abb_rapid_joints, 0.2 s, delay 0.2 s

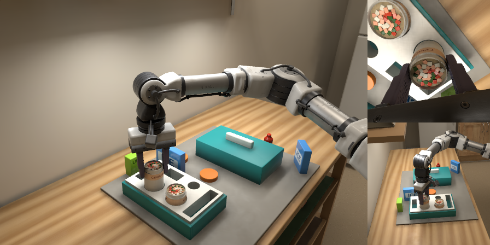R joints 23 104 -87 91 -76 93 -86, 736 220 971, -1 0 -100, 43 90 -1, 51. Torso joints 602. Base. Camera 229 606 1413, 64 -63 -43, -69 -72 1
MoveAbsJ [22.7,103.9,-87.3,91.0,-75.8,92.7,-85.7], vmax, fine, tool0;
g_MoveTo 51.3;
Set_torso [602.2];
Set_base [0.0,0.0,0.0];

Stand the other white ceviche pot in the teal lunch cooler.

MoveAbsJ [23.0,101.6,-89.5,92.2,-77.8,90.4,-85.3], vmax, fine, tool0;
g_MoveTo 48.1;
Set_base [0.0,-0.1,0.0];
